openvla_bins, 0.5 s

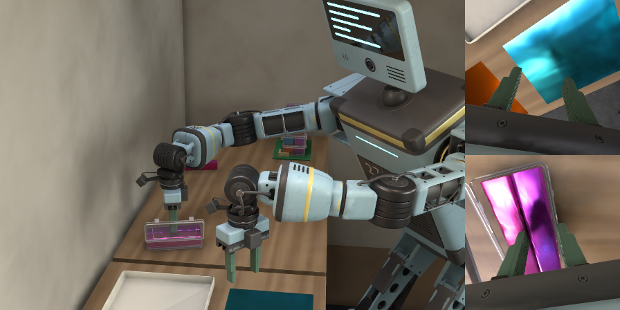R -168 197 1958, 1 93 38, -11 -38 92, 39. L 23 255 1509, 1 93 37, 79 -24 57, 55. Base. Camera 950, 0 -93 -37

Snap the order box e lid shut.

128 120 125 128 128 128 89 128 128 128 128 128 128 127 128 128 128
